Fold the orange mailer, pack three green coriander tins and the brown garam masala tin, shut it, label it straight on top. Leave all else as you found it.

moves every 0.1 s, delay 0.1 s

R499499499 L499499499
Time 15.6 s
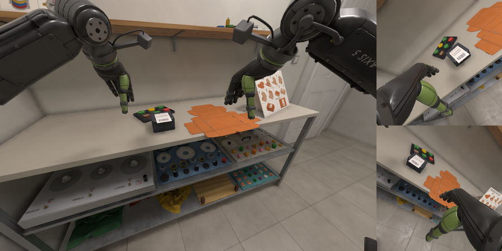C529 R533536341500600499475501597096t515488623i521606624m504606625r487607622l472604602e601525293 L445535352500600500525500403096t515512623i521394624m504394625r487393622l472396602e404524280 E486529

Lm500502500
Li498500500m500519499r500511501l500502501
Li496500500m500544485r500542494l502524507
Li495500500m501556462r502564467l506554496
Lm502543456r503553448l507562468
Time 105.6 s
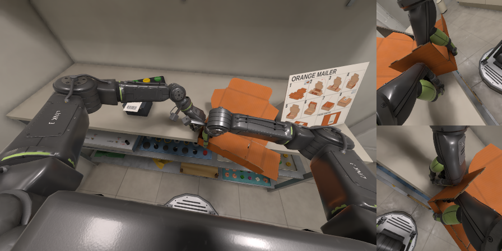C554 R515631318494594467513533593049t516538625i517604624m504600624r487606622l472604602e590581291 L503633342491600501402491519000t514461624i518451625m506456568r490459561l478460555e419561320 E508554

L502503496501500503500
L502503496
hold
L501503497501501504500e509495503
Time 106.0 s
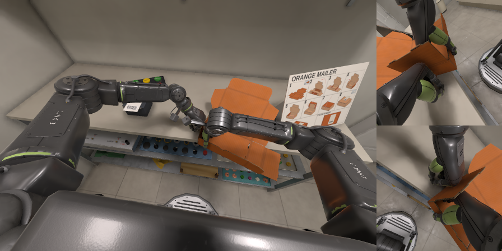C554 R515631318493594467513533593049t516538625i517604624m504600624r487606622l472604602e590581291 L504634342491600501402491519000t514462623i518451625m506456568r490459561l478460555e420561320 E508554

hold
hold
hold
L502497496501500501500
L502492497501500500500
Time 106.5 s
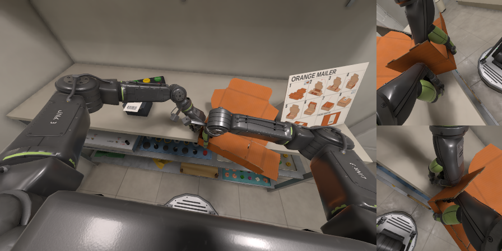C554 R515631318494594467513533593049t516538625i517604624m504600624r487606622l472604602e590581291 L503634342490599501402490520000t514462623i518451625m506456568r490459561l478460555e421560320 E508554

L502488497501500499500
L501486497500500498500
L500487497500500498500
L500489498500500499500
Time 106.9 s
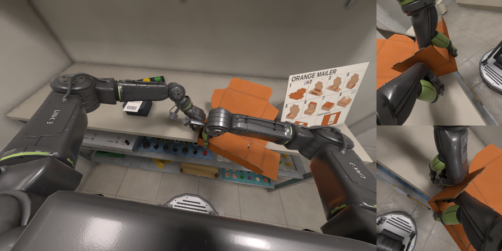C554 R515631318494594468513533594049t516538625i517604624m504600624r487606622l472604602e590581291 L503631341493600501402493519000t514462623i518451625m506456568r490459561l478460555e418560319 E508554

L500492499
hold
hold
hold
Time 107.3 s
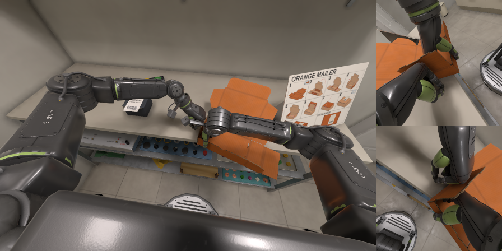C554 R515631318495594467512533594048t516538625i517604624m504600624r487606622l472604602e589581292 L503628341495600501402495520000t514462623i518451625m506456568r490459561l478460555e417559319 E508554

Lt500498500i500496501
Lt500507500i499488502m500500502r500500502l501500502
Lt500516501i499478503m500500505r500502503l501501503
Lt501518500i498477502m500500506r500502504l501502503
Lt501512501i498478500m500500504r500501503l500501502
Li497483496l500500502
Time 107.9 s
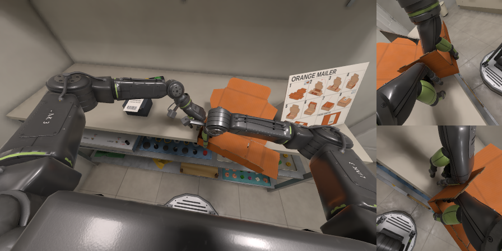C554 R515631318495594467512533594048t516538625i517604624m504600624r487606622l472604602e589581292 L503628341495600501402495520013t514474624i517435629m506456573r490461563l479461558e417559319 E508554

Lt500500501i498490494r500499501
Ri501500500 Lt500499500i497492495r500499501
Rt500501500 Lt500498500
Li498493500
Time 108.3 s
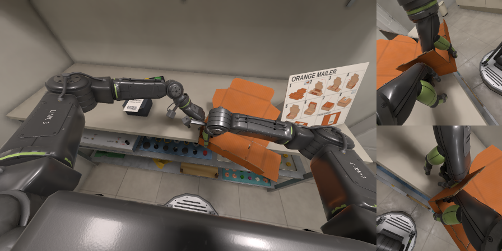C554 R516631318494594467514533593048t516539625i515604624m503600624r487606622l472604602e590581291 L502628342494600501402494519021t515479624i515429623m506456574r490460565l479461559e417559319 E508554

Rt499500500 Li498494501
Li498494502
Li498496502
Li499497502
Li499498501
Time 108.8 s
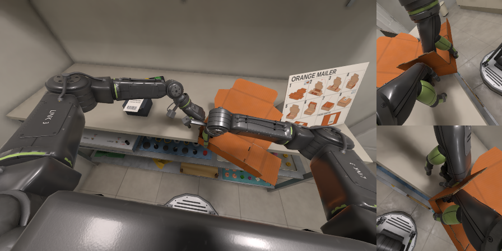C554 R515631318494594468514533593049t516538625i515603624m503600624r487606622l472604602e590581291 L503628342495600501402495519021t515477624i514426625m506457574r490460566l479461559e417559319 E508554

Lt500499500i499499501
L504499497501500504500i500499500
L507501497502500510500i500499500
L509503496503501514500i500499500
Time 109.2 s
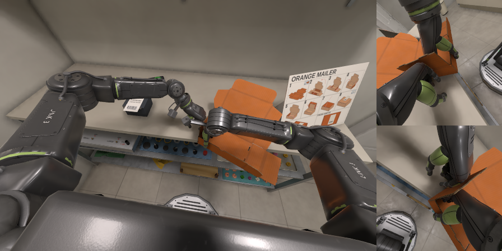C554 R516631318494594467513533593048t516538625i515603624m503600624r487606622l472604602e590581291 L503628342491600501402491519019t515477624i514429625m506457574r490460566l479461559e418558320 E508554

L511503494504501515500e533483509
L512504493504501516500i500498500e536482507
L513505492504501518500
Rm500501500 L512505492503501515500
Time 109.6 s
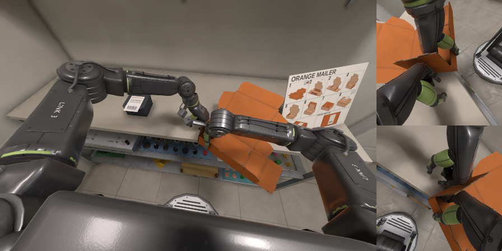C554 R517632317492595468515532593049t517537626i516603624m504599624r487605622l472604602e591582291 L504628343474596505405473518019t515477624i514429625m506457574r490460566l479461559e427553322 E508554

L511505491503502510500i500499500
R492498503 L510504490503502508500
L509504490i500501500
hold
Lt500496500i500504500
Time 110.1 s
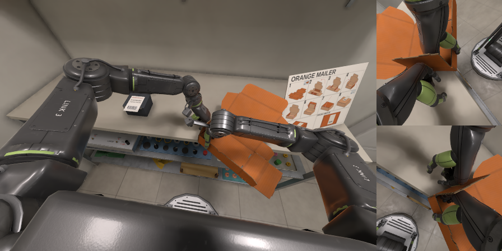C554 R517632317491595469516532593049t517537626i517603624m504599624r487605622l472604602e592582290 L505628343469595505406469517019t515477624i515428625m506456574r490460566l479461559e432551323 E508554

Li500504500
Lt500496500i500504500
Lt500496500i500505500
Lt500496500i500505500
